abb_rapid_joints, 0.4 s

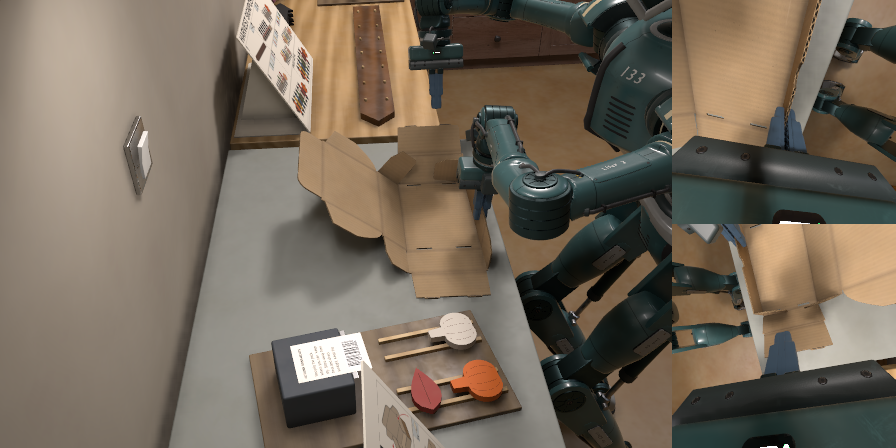R joints 81 56 -65 109 104 -90 -35, 425 -185 172, -1 37 -93, 100 0 -1, 0. L joints 89 25 -97 118 82 -83 4, 357 45 47, 7 -1 -100, -100 -1 -7, 3. Torso joints 342. Base. Camera 606 1173 927, 3 -78 -62, -100 0 -5
T_ROB_R: MoveAbsJ [80.6,56.1,-65.4,109.5,104.3,-90.3,-35.3], vmax, fine, tool0;
T_ROB_R: g_MoveTo 0.0;
T_ROB_L: MoveAbsJ [89.0,25.5,-97.4,118.0,81.6,-83.4,3.6], vmax, fine, tool0;
T_ROB_L: g_MoveTo 2.5;
Set_torso [342.4];
Set_base [0.0,0.0,0.0];

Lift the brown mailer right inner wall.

T_ROB_R: MoveAbsJ [83.9,43.6,-73.5,118.8,93.4,-93.4,-15.1], vmax, fine, tool0;
T_ROB_R: g_MoveTo 26.0;
T_ROB_L: MoveAbsJ [88.6,25.5,-97.7,117.7,81.4,-83.1,3.4], vmax, fine, tool0;
T_ROB_L: g_MoveTo 0.5;
Set_torso [345.0];
Set_base [-0.1,-0.1,0.0];
